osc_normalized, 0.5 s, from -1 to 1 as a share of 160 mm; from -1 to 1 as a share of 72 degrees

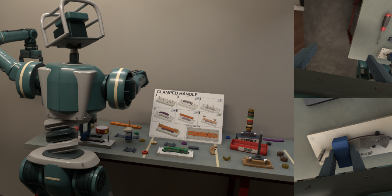R 253 44 850, 1 0 -100, 4 -100 0, 30. L 367 432 1155, 0 0 -100, 0 -100 0, 110. Base. Camera -1151 -572 1388, 96 20 -21, 21 -98 5

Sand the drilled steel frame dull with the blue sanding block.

[0.006, -0.501, 0.000, 0.018, -0.006, -0.004, 0.62, 0.000, 0.000, 0.000, 0.000, 0.000, 0.000, -1.00, 0.000, 0.002, 0.000]
